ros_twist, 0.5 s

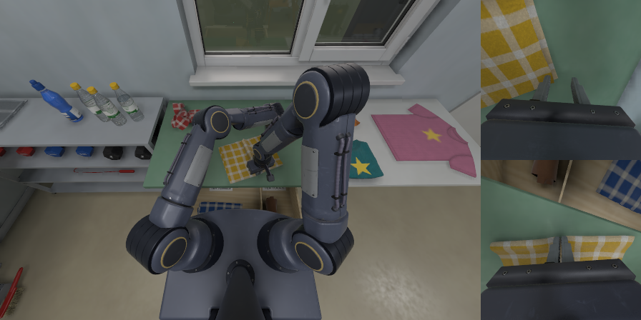R 371 -85 779, 5 2 -100, -40 92 0, 3. L 619 -148 792, 37 0 -93, 93 0 37, 40. Base. Head 0 60. Camera 40 -1 1481, 50 0 -87, 0 -100 0

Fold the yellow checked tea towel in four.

right_twist: {linear: {x: 0.000, y: 0.000, z: 0.000}, angular: {x: 0.00, y: 0.00, z: 0.00}}
right_gripper: {position: 0.002}
left_twist: {linear: {x: -0.001, y: 0.001, z: 0.043}, angular: {x: 0.00, y: 0.00, z: 0.00}}
left_gripper: {position: 0.040}
cmd_vel: {linear: {x: 0.000, y: 0.000}, angular: {z: 0.000}}
head: {pan: 0.00, tilt: 0.00}
